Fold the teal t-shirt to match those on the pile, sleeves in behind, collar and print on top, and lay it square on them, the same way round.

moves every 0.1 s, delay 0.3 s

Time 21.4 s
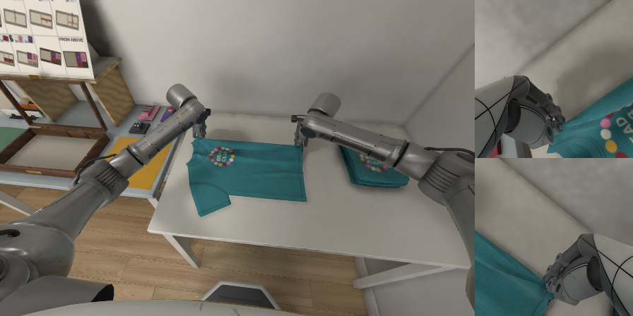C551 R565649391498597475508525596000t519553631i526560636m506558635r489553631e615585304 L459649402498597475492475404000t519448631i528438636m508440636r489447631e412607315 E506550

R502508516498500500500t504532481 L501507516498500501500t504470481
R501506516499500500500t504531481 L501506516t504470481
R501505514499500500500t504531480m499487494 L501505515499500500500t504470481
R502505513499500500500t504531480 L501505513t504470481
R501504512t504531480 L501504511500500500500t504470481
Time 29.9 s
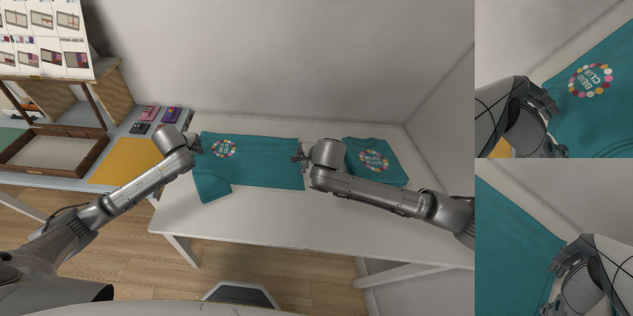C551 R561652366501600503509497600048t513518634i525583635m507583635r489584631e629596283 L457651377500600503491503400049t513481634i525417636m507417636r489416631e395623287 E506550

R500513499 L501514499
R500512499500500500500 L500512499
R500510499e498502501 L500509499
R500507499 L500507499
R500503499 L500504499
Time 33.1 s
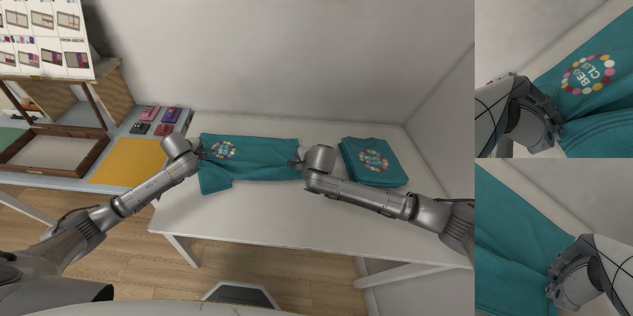C551 R562662371500600503509497600000t518547631i525560634m507561634r489560632e625601284 L458662382500600503491503400000t518453631i525439634m506439634r489440631e399625288 E506550

Rt504531483i494480491m500490496r500498500 Lt503474485
Rt504531483i490484493r500498500 Lt502477486i500524489m500504498r500502500
Rt504531482i491483492m500489495r500498500 Lt502477486m500503499
Rt503530483i494478490 Lt502479487
Rt503530482i500475488 Lt502478487i496524489r500501500
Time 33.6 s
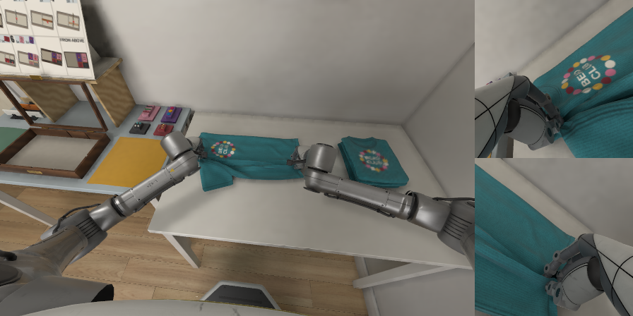C551 R562662371500600503509497600000t519550631i527560635m506560634r489557632e625601284 L458662382500600503491503400000t520443627i526439635m506449630r489443632e399625288 E506550

Rt503530482 Lt502478487i496525489
Rt503530482r500499500 Lt502478487r500501500
Rt503530482m499488495 Lt502478486i496526488m500502500
Rt503530482 Lt502477486i496527488r500501500
R500501499t503530483 L500500500t502477486
R500498499t503530482 L500497499t502477486m500502499r500501500
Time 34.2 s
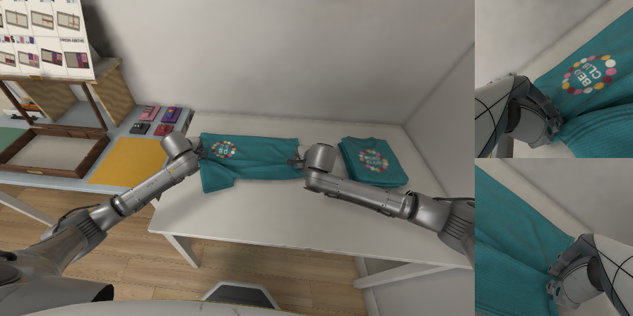C551 R562662372500600504509496600000t519550631i524561635m506559634r489555632e625601285 L458662382501600503491503400000t520443628i525438636m506450630r489445632e399625288 E506550

R500493499t503530482i496475488 L500493500t502476485r500501500
R500487500t503530482 L500487500t502476485i495528487m500502499
R500482501t503530482 L500481500t502476485r500501500
R500478502t503530482 L500478501t502477485m500502499e497491511
R501475504t503530482 L500475503t502476485m500502499
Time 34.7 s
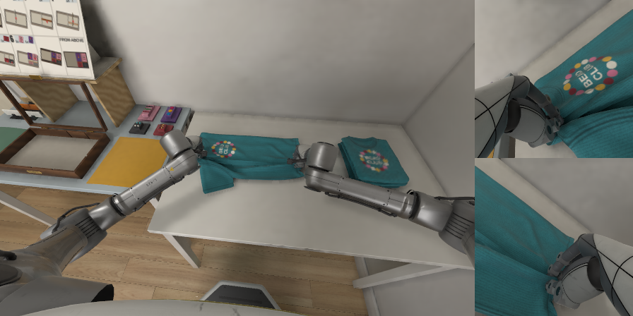C551 R562660371500600503509497600000t519551631i525561635m505558634r489555632e625600284 L458660382500600503491503400000t520442628i525437636m506451630r489446632e399625288 E506550

R501475506t503530482e503484510 L500475505t502476485
R500476508t503530482 L500476506t502476485r500498500
R501484505t503530482 L500485505t502476485m500502499
R500494501t503530482 L500494501t502477485r500498500
Rt503530482 Lt503485490i494522491m500500501
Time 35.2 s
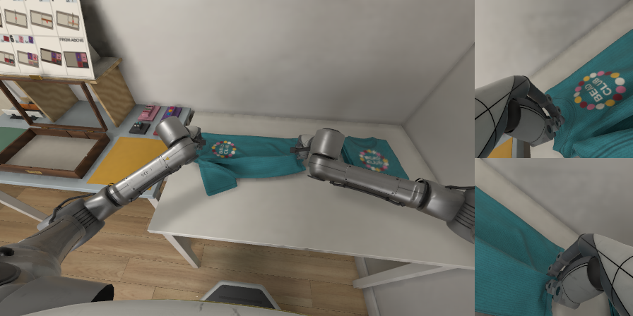C551 R562647374500600503509497600000t519551631i525562636m505558634r489555632e627592288 L458647385500600503491503400000t520442629i527438636m506452630r489447632e397620294 E506550

Rt503530482 L500499499t502492495i496518494m500497502
R500499499t503530482 L500499499t500500498i499514496m500496503
Rt503530482 Lt499507501i501509498m500494503
Rt503530482 Lt498511503i498503500m501493504
Rt503530482 Lt498509502m501494503
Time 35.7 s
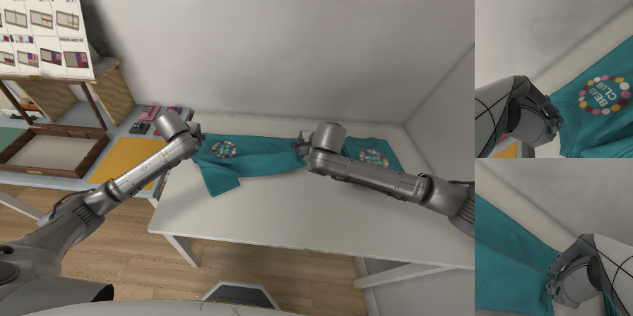C551 R562646375500600503509497600000t519551631i525562636m505558634r489555632e627592289 L458645385500600503491503400000t520444629i526438637m506451631r489445632e397619295 E506550

Rt503530482
Rt503530482 Lt499503501
Rt503530482 Lt502489496i499508496m499503498
Rt503530482 Lt505474489i497516492m499507496
Rt503530482 Lt498510502i500500501m500500501
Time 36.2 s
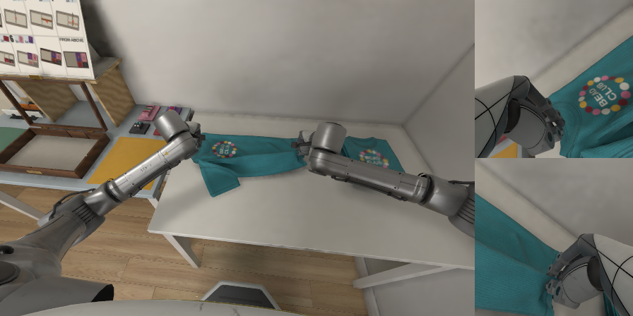C551 R562646375500600503509497600000t519551631i525562636m505558634r489555632e627592289 L458645385500600503491503400000t518455631i525442637m507445635r489445632e398619295 E506550

Rt503530482 Lt498510503i499499501
Rt503530482 Lt498508503
Rt503530482 Lt499503501
Rt503530482 Lt500500501i500499501
Rt503530482
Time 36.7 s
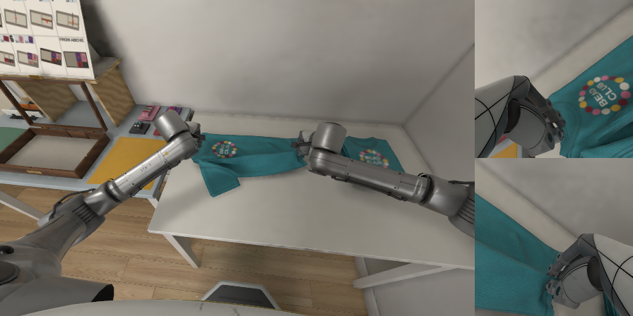C551 R562646375500600503509497600000t519551631i525562636m505558634r489555632e627592289 L458645385500600503491503400000t517459632i526444636m506445635r489445632e398619295 E506550

Rt503530482 Lt500499501
Rt503530482 Lt500498500i500500499
Rt503530482 Lt501497500i500501500
Rt503530482 Lt501496501i500501500
Rt503530482
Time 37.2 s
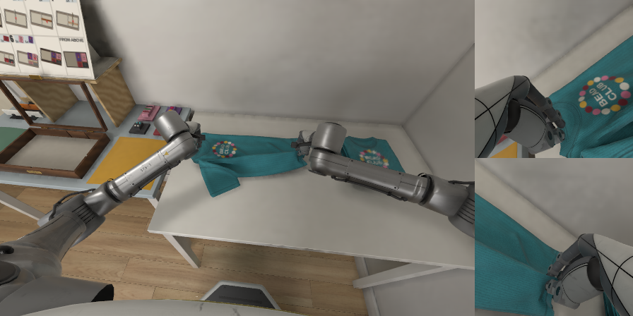C551 R562646375500600503509497600000t519551631i525562636m505558634r489555632e627592289 L458645385500600503491503400000t517459634i525445636m506445636r489445632e398619295 E506550

Rt503530482 Lt501492498i498505498m500503499
Rt503530482 Lt501487495i498508497m500504498
Rt503530482 Lt501488495
Rt503530482 Lt501489495
Rt503530482 Lt500494498i499505498m500501499
Rt503530482 Lt500498499i499502499m499500500
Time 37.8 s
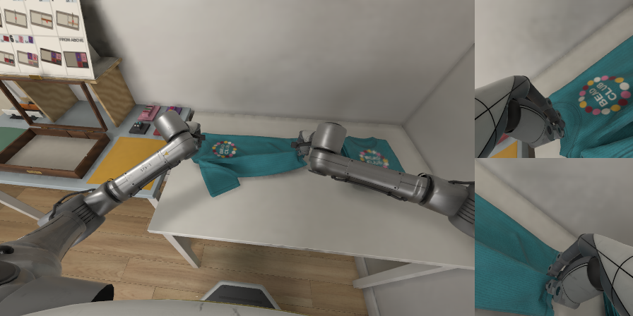C551 R562646375500600503509497600000t519551631i525562636m505558634r489555632e627592289 L458645385500600503491503400000t518454634i525445636m507446635r489445632e398619295 E506550

Rt503530482
Rt503530482
Rt503530482 Lm501501500
Rt503530482
Rt503530482
Rt503530482
Rt503530482
Rt503530482
Rt503530482
